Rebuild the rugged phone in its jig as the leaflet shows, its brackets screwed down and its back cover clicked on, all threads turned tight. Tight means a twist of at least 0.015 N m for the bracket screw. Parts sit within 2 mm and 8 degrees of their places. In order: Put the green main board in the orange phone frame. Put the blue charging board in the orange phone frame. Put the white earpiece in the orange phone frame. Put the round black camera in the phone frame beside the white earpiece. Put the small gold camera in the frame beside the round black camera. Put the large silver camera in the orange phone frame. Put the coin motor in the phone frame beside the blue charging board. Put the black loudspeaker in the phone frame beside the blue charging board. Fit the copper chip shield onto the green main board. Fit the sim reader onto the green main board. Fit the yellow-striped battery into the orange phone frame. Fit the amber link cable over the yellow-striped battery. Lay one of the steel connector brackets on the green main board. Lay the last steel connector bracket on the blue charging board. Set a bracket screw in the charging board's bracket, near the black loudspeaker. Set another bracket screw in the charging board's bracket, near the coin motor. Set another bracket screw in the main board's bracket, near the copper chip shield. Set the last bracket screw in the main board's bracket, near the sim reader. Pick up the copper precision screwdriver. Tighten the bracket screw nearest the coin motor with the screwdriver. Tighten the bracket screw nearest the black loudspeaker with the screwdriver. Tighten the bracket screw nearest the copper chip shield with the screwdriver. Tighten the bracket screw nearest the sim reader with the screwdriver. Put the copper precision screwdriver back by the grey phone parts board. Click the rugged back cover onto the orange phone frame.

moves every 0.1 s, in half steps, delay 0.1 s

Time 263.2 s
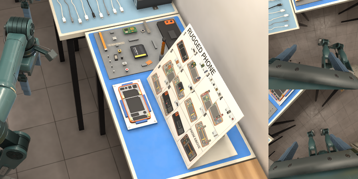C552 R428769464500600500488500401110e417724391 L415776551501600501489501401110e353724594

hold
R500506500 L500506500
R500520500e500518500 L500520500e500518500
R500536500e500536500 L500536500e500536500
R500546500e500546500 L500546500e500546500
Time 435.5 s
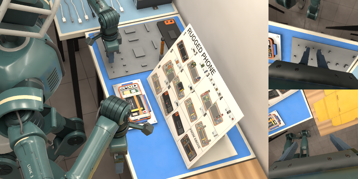C552 R494781407500600500514500401110e456756350 L484834545501600500470500595025e441773607

hold
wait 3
L500504500
L500510500
L500514500
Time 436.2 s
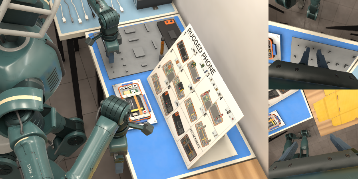C552 R494781407500600500514500401110e456756350 L484834545501600500470500595025e441773607

L500512500500500500489
L500508500
L500506500
hold
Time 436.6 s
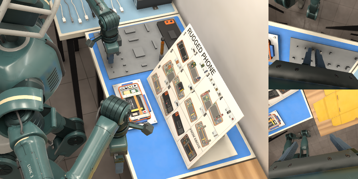C552 R494781407500600500514500401110e456756350 L484837545501600501470500595014e441774606

hold
hold
L500498500500500500487
hold
hold
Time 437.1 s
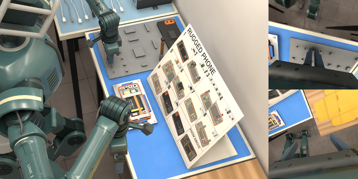C552 R494781407500600500514500401110e456756350 L484837545500600501470500595005e441774606

hold
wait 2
L500492500
L502482496
L506472481e524486491
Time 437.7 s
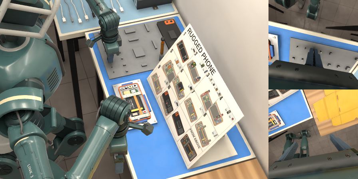C552 R494781407500600500514500401110e456756350 L484835545501600500470500595004e441773606

L514472458
L525480428
L534492401
L536498387
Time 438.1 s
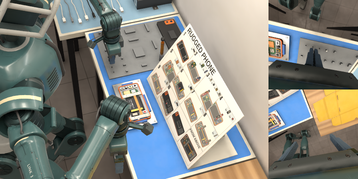C552 R494781407500600500514500401110e456756350 L487831537501600500470500595004e450772602

L536500387
L533500394
L531500404
L525502422
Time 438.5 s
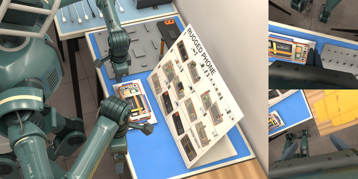C552 R494781407500600500514500401110e456756350 L495831510500600501470499595004e474777579

L520504439e536502443
L512508462e521498466
L509508480
L503506493
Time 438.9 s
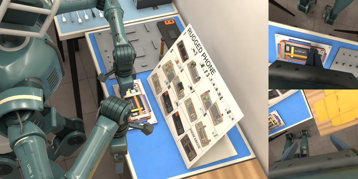C552 R494781407500600500514500401110e456756350 L498831499500600501470500595004e479777572

hold
hold
hold
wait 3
L500504500
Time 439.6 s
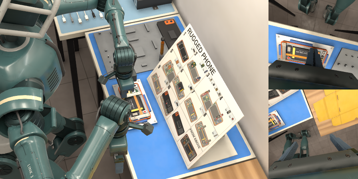C552 R494781407500600500514500401110e457756350 L498832498501600500470500595004e479777571

L501508498
L501510498
L500508500
hold
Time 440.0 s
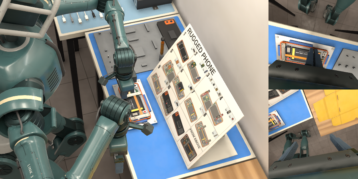C552 R494781407500600500514500401110e457756350 L499834498501600500470500595004e479778571

hold
hold
L500500500500500500510
hold
hold
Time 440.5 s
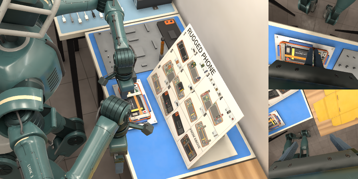C552 R494781407500600500514500401110e456756350 L499834498501600500470500595011e479778571

hold
L499496502500500500510
L497488507
L492486529
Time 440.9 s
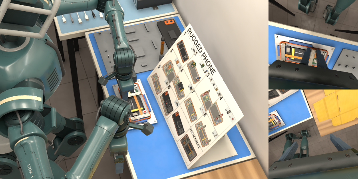C552 R494781407500600500514500401110e456756350 L498833498501600500470500595024e479778571

L482492562
L470496589
L464498607
L461500614
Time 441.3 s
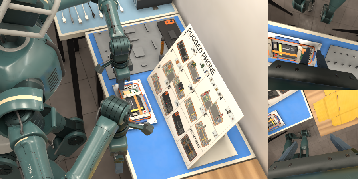C552 R494781407500600500514500401110e456756350 L494832513501600500470500595024e472776582

L460500616
L462500612
L467500601
L472502588
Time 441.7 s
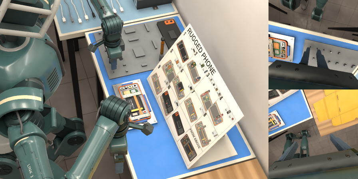C552 R494781407500600500514500401110e456756350 L485832540501600500470500595024e446773604

L477504573
L483508549
L490510528
L496510514
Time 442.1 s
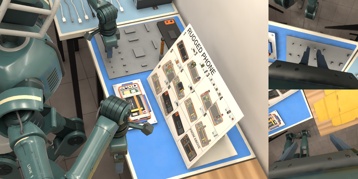C552 R494781407500600500514500401110e456756350 L482833551501600500470500595024e435771609

hold
hold
hold
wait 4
L500506500
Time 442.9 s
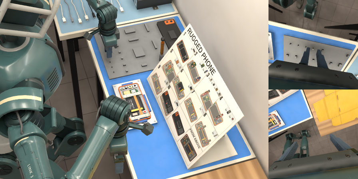C552 R494781407500600500514500401110e457756350 L482834552501600501470500595024e433771609

L501510498
L500512500
L500512500500500500489
L500510500
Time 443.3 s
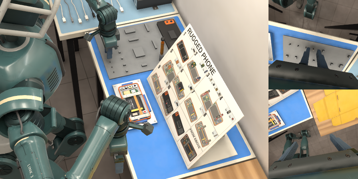C552 R494781407500600500514500401110e457756350 L482835552501600500470500595024e434772609

hold
L500502500
Le502490501
hold
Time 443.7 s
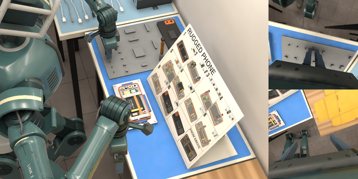C552 R494781407500600500514500401110e456756350 L482837552501600501470500595013e434771609

hold
hold
L500500500500500500488
hold
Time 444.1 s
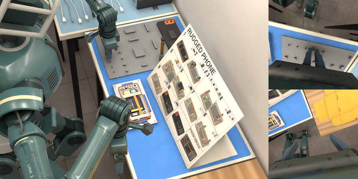C552 R494781407500600500514500401110e456756350 L482837552501600500470500595013e434771609

hold
hold
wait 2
L500490500
L501482498
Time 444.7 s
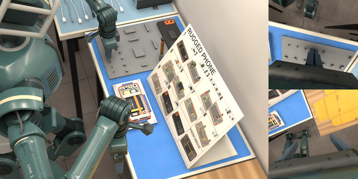C552 R494781407500600500514500401110e456756350 L482837552501600500470500595004e434771609

L510474487
L520472469
L540480443
L556492422
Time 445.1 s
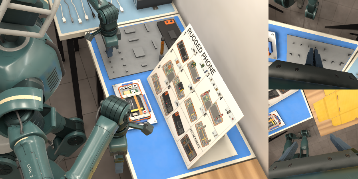C552 R494781407500600500514500401110e456756350 L484832549501600500470500595004e438770608

L565498411
L567500407
L565500406
L564500408
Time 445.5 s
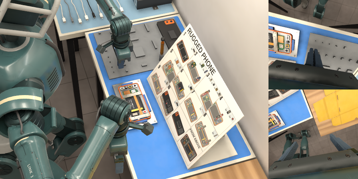C552 R494781407500600500514500401110e456756350 L496831531500600501470499595004e459773596

L561500415
L554500425
L543502440
L533504453e531494454
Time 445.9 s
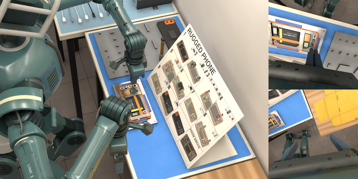C552 R494781407500600500514500401110e456756350 L509831512500600501470499595004e475775579

L522506470e521494468
L512506483e509500484
L504506495e502504494
Le501502498
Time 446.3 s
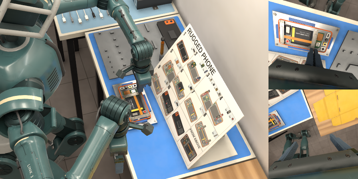C552 R494781407500600500514500401110e456756350 L514832505501600500470500595004e479775571

hold
hold
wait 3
L500504500
L498508499
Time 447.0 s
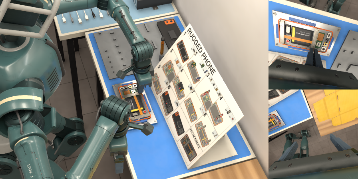C552 R494781407500600500514500401110e456756350 L514832505501600500470500595004e479775571

L498510499
L500508500
hold
L500502500
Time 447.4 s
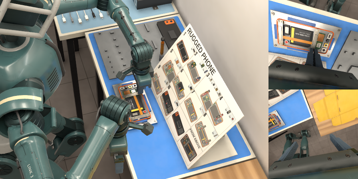C552 R494781407500600500514500401110e456756350 L514834505501600500470500595004e479776571

hold
hold
L500500500500500500510
hold
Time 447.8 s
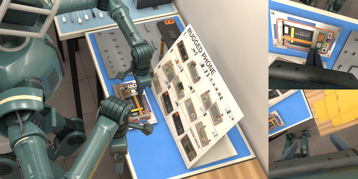C552 R494781407500600500514500401110e456756350 L514834505501600500470500595004e479776571

hold
hold
hold
L500492500
L500478500
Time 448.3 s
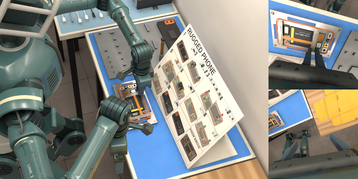C552 R494781407500600500514500401110e456756350 L514834505501600500470500595014e479776571

L500454500
L500432500
L501410503500498500500
L502394505502496501530
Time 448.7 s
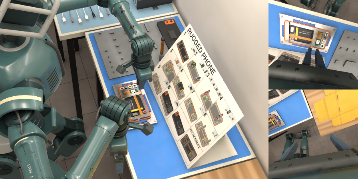C552 R494781407500600500514500401110e456756350 L514823505501600500469500595014e479772572

L511404524502478501500
L526428551500452500500
L536462577500430500500
L543486593500418500500e475490542
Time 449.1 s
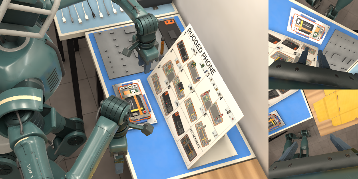C552 R494781407500600500514500401110e456756350 L519804515501600501441500581041e478762576

L544498595500414500500e472492538
L544500594500414500500e474496535
L541500586500422500500e481498524
L536498577500430500500e486498518
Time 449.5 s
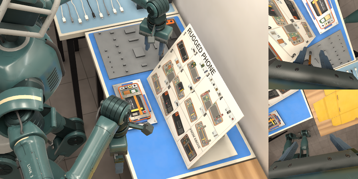C552 R494781407500600500514500401110e456756350 L527804532500600500407500538044e474762582

L530498566500438500500e487498514
L527500558500448500500
L522502545500460500500
L517502536503466499500
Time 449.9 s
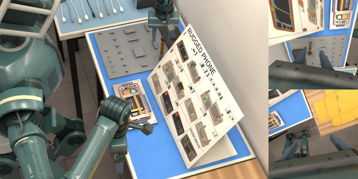C552 R494781407500600500514500401110e456756350 L534803546500600500400500496044e471761585

L511504524503478499500
L507504514500486500500
L504504506
hold
